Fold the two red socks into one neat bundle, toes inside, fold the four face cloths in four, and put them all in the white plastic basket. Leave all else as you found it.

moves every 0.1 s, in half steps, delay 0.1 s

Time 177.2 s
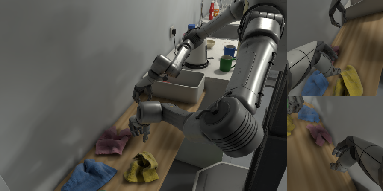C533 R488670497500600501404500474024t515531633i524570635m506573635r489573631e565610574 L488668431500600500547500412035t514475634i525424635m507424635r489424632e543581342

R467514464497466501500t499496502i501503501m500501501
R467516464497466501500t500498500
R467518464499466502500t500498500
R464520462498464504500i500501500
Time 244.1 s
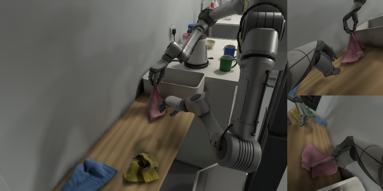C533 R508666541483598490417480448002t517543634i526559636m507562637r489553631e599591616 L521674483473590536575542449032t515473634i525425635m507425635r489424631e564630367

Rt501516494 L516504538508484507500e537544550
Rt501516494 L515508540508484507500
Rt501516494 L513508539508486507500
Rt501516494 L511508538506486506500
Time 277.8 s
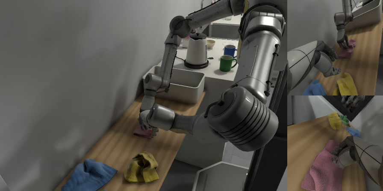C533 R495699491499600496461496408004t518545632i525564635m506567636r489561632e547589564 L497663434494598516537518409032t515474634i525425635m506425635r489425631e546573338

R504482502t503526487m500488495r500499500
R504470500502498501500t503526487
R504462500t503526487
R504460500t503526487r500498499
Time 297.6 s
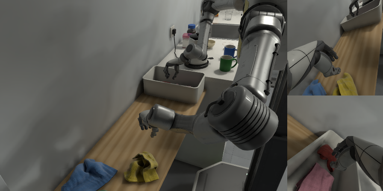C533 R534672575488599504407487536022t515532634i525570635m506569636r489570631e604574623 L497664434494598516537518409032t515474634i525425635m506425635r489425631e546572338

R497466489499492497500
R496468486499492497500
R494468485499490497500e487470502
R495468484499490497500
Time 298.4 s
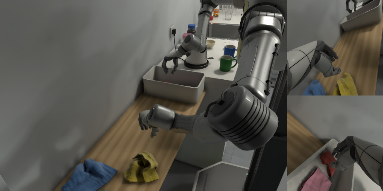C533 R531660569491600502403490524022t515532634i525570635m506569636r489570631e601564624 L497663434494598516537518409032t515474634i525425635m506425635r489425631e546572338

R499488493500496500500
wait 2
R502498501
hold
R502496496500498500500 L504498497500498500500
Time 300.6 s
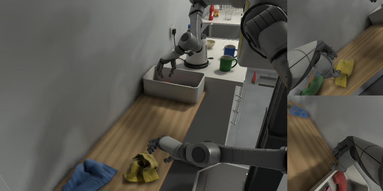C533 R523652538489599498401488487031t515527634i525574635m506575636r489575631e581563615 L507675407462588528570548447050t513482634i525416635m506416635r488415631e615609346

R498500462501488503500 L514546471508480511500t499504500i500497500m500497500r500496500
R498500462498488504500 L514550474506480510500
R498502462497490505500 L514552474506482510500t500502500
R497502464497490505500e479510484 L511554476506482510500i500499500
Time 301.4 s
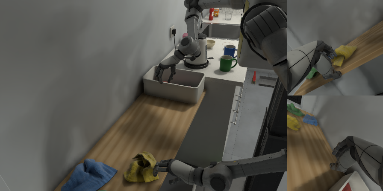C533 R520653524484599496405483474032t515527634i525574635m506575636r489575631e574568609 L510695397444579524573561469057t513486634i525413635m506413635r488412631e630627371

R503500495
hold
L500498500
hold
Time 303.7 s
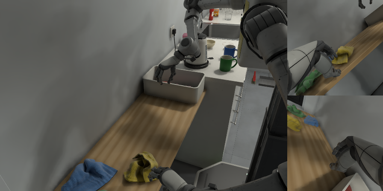C533 R520653523484599495405483473032t515527634i525574635m506575636r489575631e573569609 L505691387461581544554559440046t514479634i525418635m506416635r488416631e599609342

L489496496496532498500i500501500m500501500r500503500
L485498499496534498500t500493499i500504499m500501499
L478500502496536498500t500499500i500501500m500501500r500501500
L475504504496536498500t500498500i500502500r500503500
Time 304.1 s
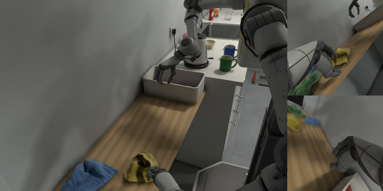C533 R520653523484599495405483473032t515527634i525574635m506575636r489575631e573569609 L502690387471582549541557429043t514478634i525419635m506418635r489418631e587606340

L469504506496536498500t500489498i499507499m500504500r500506500
L470506509496536498500t500499500i500502500m500502500r500503500
L469506510496534498500t500499500i500503500m500505500r500503500
L471506511496528498500m500504500
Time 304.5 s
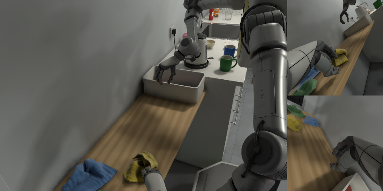C533 R520653523484599495405483473032t515527634i525574635m506575636r489575631e573569609 L496692388487583554519555419033t515471633i525424635m506421635r489423631e564607345

L476506510496520498500t500497500m500501500r500502500
L483508511496512498500t501484496i499508498m500503499
L489512517498506499500t499500500i500499500m500500501
L495516522t500494499i500504500m500504500
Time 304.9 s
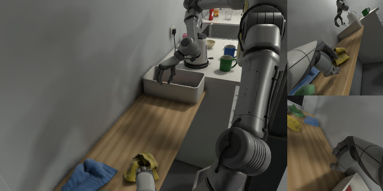C533 R520653523484599495405483473032t515527634i525574635m506575636r489575631e573569609 L492694390495585553509553416027t515469633i525427635m506424635r489425631e556609350

L499512527t498509502i501496501m500500501
L502508530499500502500
L502502530m500499500
L501498528
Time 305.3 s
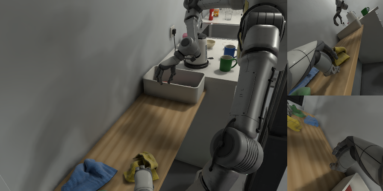C533 R520653523484599495405483473032t515527634i525574635m506575636r489575631e573569609 L490697396495585553508553416029t515471634i525426635m506425636r489425631e555612353

L502498522
L500498516t500503501
hold
L502498505
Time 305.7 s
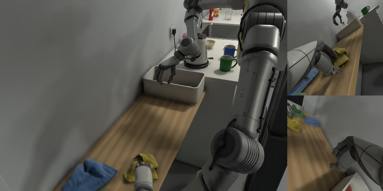C533 R520653523484599495405483473032t515527634i525574635m506575636r489575631e573569609 L490697399495585553508553416030t515472634i525425635m506425635r489425631e555612353

hold
Lt499503500
Lt500500501m500502500r500501500
Lt500499500i500499500m500501500r500503500
Lt500494499i499502500m500502500r500505500
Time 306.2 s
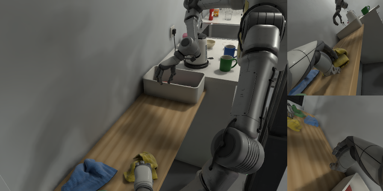C533 R520653523484599495405483473032t515527634i525574635m506575636r489575631e573569609 L490697400495585553508553416029t515472634i525425635m506427635r489426631e555612353

Lt501487497i499507499m500504499r500505500
L501498503t502480494i499512497m500506498
L501496503t502474490i499516495m500508497r500502500
Lt501483493i499510497m500506498r500503500
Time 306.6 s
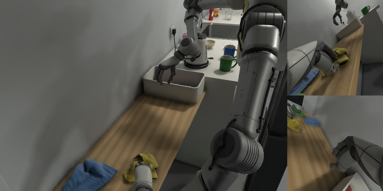C533 R520653523484599495405483473032t515527634i525574635m506575636r489575631e573569609 L490697400495585553508553416008t518456631i524434633m506431634r489431631e555612353

Lt499495499i500504500m500503500
Lt499497500r500503500
L503498504t499498500m500502500r500503500
Lt499496499i499506499m500503500r500504500
Lt499496499
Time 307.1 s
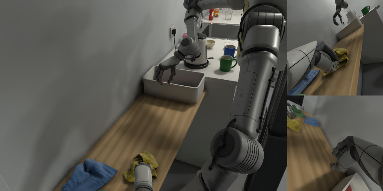C533 R520653523484599495405483473032t515527634i525574635m506575636r489575631e573569609 L490697400495585553508553416000t519451629i524437634m506435633r489434631e555612353

L501498503t499493498i499507498m500503500
Lt500488496i499510497m500505499r500502500
L501500503t501486494i499510496m500505499r500502500
L503502504t501484492i498513495m500505498r500503500
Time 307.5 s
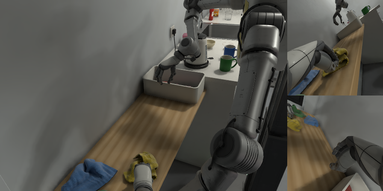C533 R520653523484599495405483473032t515527634i525574635m506575636r489575631e573569609 L490697401495585553508553416000t519449630i524439634m506439633r489438631e554612353

L503502504t501483491i498514494m500505498
L503502504t501483491i498515494r500502500
Lt501483491
Lt501483491m500504499r500501500
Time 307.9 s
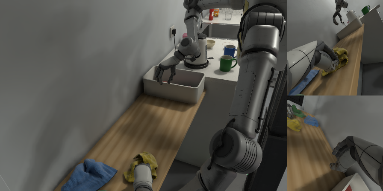C533 R520653523484599495405483473032t515527634i525574635m506575636r489575631e573569609 L490698401495585553508553416000t520446629i525439634m506443632r489441631e554613354

L502498501t501483491i497516494r500501500
Lt501483491r500501500
Lt501482491i497517493m499504498r500502500
Lt497512506i500499501m500496503r500501500
Lt498509506i500503501m500500503r500504500
Lt499506504i499504500r500505500
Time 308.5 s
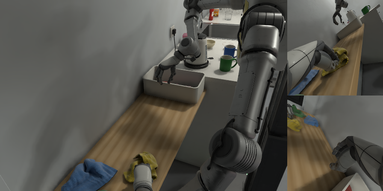C533 R520653523484599495405483473032t515527634i525574635m506575636r489575631e573569609 L490698401495585553508553416000t518452633i525438636m506443635r489443631e554613354

Lt500499502i499506500m500504501
Lt500497501i500507500m500505500r500503500
Li500507499m500505499
Lt500496498i499507498m500503498
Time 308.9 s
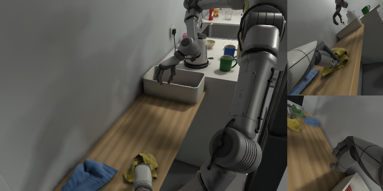C533 R520653523484599495405483473032t515527634i525574635m506575636r489575631e573569609 L490698401495585553508553416000t518452636i526442637m507446636r489448631e554613354

Lt502482493i497512495m499506496
Lt504470486i495518492m499510495
L504494505t505464482i494521490m499512494
L506488510t504465483
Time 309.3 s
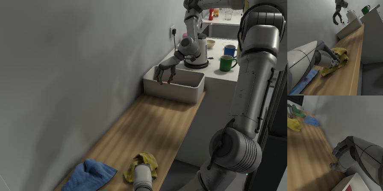C533 R520653523484599495405483473032t515527634i525574635m506575636r489575631e573569609 L490698401495585553508553416000t519448634i528443636m506451634r489448631e554613354

L507484513497502501500t503472486i493519491m500505497r500499500
L504484514497506501500t500491495i496509496m501493501r500494500
L502486513496510500500t499504499i497506497m501491503r500496500
L502490513493512501500t498513501i499499499m501487504r500493500
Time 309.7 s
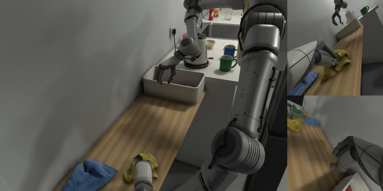C533 R521653523484599495405483473032t515527634i525574635m506575636r489575631e573569609 L490695404497586551505551414000t519447633i527440637m506452631r489444631e554610352

L501494510489514499500t498509502i498504499m500492504r500499500
L502496508487514499500t498509501i499500499m500490503r500496500
L502496508486516501500t499507501
L506498510483518502500t499507500i500495499m500492501r500494500
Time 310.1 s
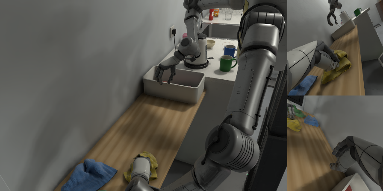C533 R520653523484599495405483473032t515527634i525574635m506575636r489575631e573569609 L491695405502590543496543410000t517457634i525441635m506442635r489440631e549607351

L504498509481518501500t499509500i500492500m500491500r500492500
L505502507478516502500t498510500i500490500m500489500r500490500
L505502507476514503500t498510500i500490500m500490500r500490500
L503504506475512504500
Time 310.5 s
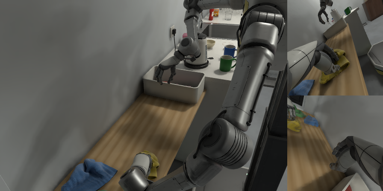C533 R520653523484599495405483473032t515527634i525574635m506575636r489575631e573569609 L491696406505596528484529406021t516468634i525431635m506431635r489430631e544602351

L503504506477508504500m500496501r500497500
L506506506480506503500m500497501
L506506506485504503500
L505506503486502504500m501498501
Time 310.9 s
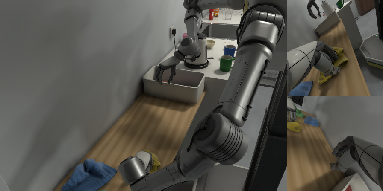C533 R520653523484599495405483473032t515527634i525574635m506575636r489575631e573569609 L492698407503599514479515403028t515471634i525427635m506427635r489427631e541597350

L504506502i500500501
L504506502496500500500
hold
Lm500499501
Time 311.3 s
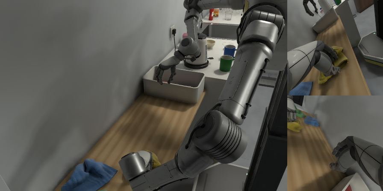C533 R520653523484599495405483473032t515527634i525574635m506575636r489575631e573569609 L491698407502599511479511403028t515472634i525427636m507427635r489427631e540596350

Li499500500
L505506498500496500500
L506506497503490499500
L508506498505484498500t500497500i500503500m500502501r500503500
L507508499508480498500t501493499i500506499m500501500r500506500
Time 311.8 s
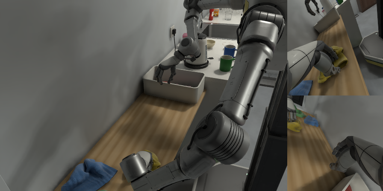C533 R520653523484599495405483473032t515527634i525574635m506575636r489575631e573569609 L492698407502599513485514402027t515471634i524428636m506427635r489427631e543597349

L506508501508482498500t502482495i499511497m500505499r500506500
L506506501509486500500t503472490i498517494m500508497r500505500
L505504503506490501500t502474489i498516494m500509497
Lt501484493m500506498r500502500
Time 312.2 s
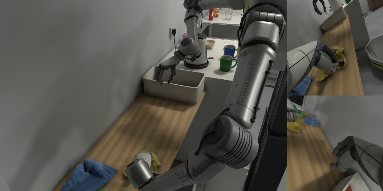C533 R520653523484599495405483473032t515527634i525574635m506575636r489575631e573569609 L493699407501598520495520402002t518454630i524438633m506435632r489434631e547600348

Lt500488495i499509497m500503500r500502500
L502500501500500500500t500491497i500507498m500500501r500502500
Lt499495499i500506499r500503500
Lt499499501i500504500m500499502
Lt499502501i500503500m500499502r500503500
Lt499503501i500502500
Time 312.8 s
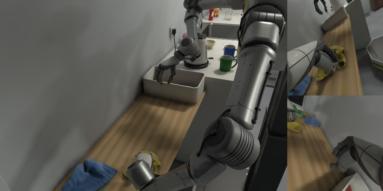C533 R520653523484599495405483473032t515527634i525574635m506575636r489575631e573569609 L492699407501598520496520402002t518456632i524438634m506436634r489438631e547600348

Lt499503501i500501500r500502500
Lt499503502m500499501
Lt499503502i500499501m500498501r500501500
hold
Li500500501m500499501r500502500
hold
Lm500500501
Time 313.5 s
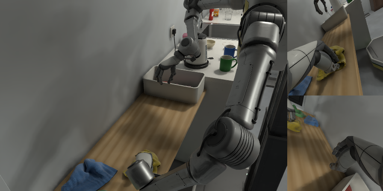C533 R520653523484599495405483473032t515527634i525574635m506575636r489575631e573569609 L492699407501598520496520402005t517460634i524439635m506436635r489442631e547600348

hold
L503502499503500499500t499503500i500498500m500499501r500497500
L503502499504500500500t500502500m500500501r500495500
L504504497504500500500r500495500
L504502497504500500500t500500501i501500500m500502500r500499500
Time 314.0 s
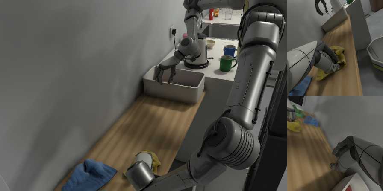C533 R520653523484599495405483473032t515527634i525574635m506575636r489575631e573569609 L492699407501597522495522403006t517460633i524438635m506437635r489438631e548601348

L504502497504500500500t500496499i500502499m500501499r500504500
L503502499504500500500t501486495i499508497m500504498r500505500
L503504499505500498500t503475489i498515494m500508496r500505500
L501502498504498500500t503472486i497517493m500509496
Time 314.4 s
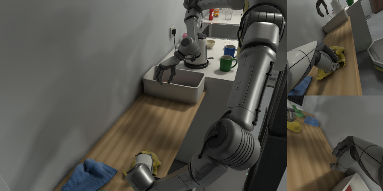C533 R520653523484599495405483473032t515527634i525574635m506575636r489575631e573569609 L493699407502597526495526403000t518456632i525440634m506440633r489442631e548602349

Lt503474487
L504502500502500501500t503475487m500504499
L504502502t503474487i498518492
Lt503474487i498519492r500501500
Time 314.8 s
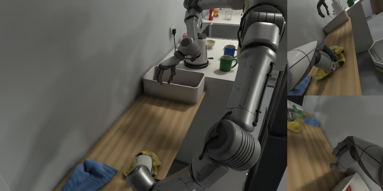C533 R520653523484599495405483473032t515527634i525574635m506575636r489575631e573569609 L493699406501596527495527404000t518454632i524439635m507444632r489443631e549603349

Lt503474487m499503499
Lt502475488m499503499
L504502502t502475488r500501500
Lt502475488i495520492m500503499
Lt503475487r500501500
Lt503475487r500501500
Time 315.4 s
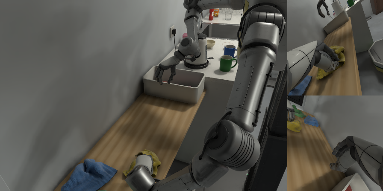C533 R520653523484599495405483473032t515527634i525574635m506575636r489575631e573569609 L493699407501596527496527404000t518452632i524438636m506446632r489445631e549603349

L502502501t503474487i499522491m500503499
Lt503474487r500501500
Lt503474487i500523491
Lt503475487r500501500
Lt503475487m500503499e492496502
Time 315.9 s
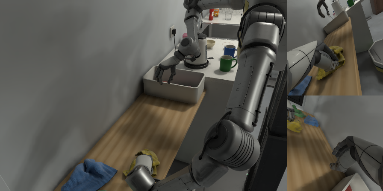C533 R520653523484599495405483473032t515527634i525574635m506575636r489575631e573569609 L492699407501596527495527404000t519447631i523439636m506447632r489446631e549603349

Lt502480489i497522490r500501500e477480501
Lt502480489e463468500
L502502501t502480489e460464503
Lt501482490i492518492m500503499r500501500e460466506
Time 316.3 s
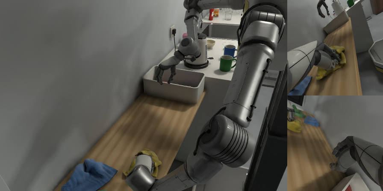C533 R520653523484599495405483473032t515527634i525574635m506575636r489575631e573569609 L492699407502596527496527404000t520442629i531444635m506449631r489447631e543597349

Lt501484491e459466507
Lt501484491i491515493e458468511
Lt501484491e458468514
L503502499t501484491e459472516
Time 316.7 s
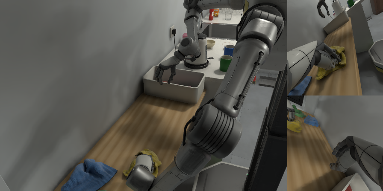C533 R520653523484599495405483473032t515527634i525574635m506575636r489575631e573569609 L493699407502596527496527404000t520442629i530445635m506449632r489448631e535589350

Lt501484491i491516493r500501500e458472518
Lt501484491e459474521
L501494498t501484491m500503499
L501486498497498501500t501483491
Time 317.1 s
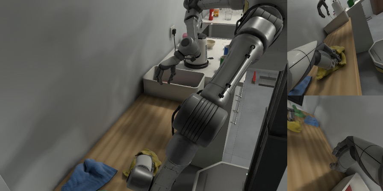C533 R520653523484599495405483473032t515527634i525574635m506575636r489575631e573569609 L492699407502596527496527404000t520441629i530444635m506449632r489449631e528583353

L502474496t501483491
L503460499500496500500t501483490i491517492e496464491
L502452501500496500500t501483490m499503499e497458489
L502464501t501483490i492521491
